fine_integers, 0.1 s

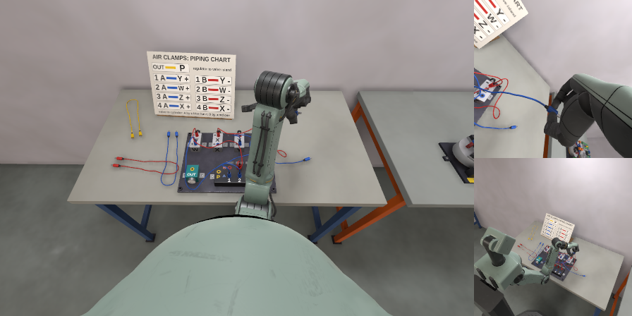R 609 -195 314, 1 -44 -90, 96 -25 14, 1, tips 23 41 129, 25 67 130, 8 54 76, -13 52 67. Base. Head 0 56. Camera 101 0 811, 56 0 -83, 0 -100 0
60870,-19500,31421,21923,16472,-3710,90,2299,4069,12863,2519,6703,13011,814,5436,7561,-1334,5211,6713,0,0,0,15,9773

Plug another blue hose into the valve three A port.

63124,-22020,27632,21949,17891,-2791,0,2508,5143,12382,2645,5758,12507,817,5359,7630,-1333,5219,6715,9,0,1,12,9773
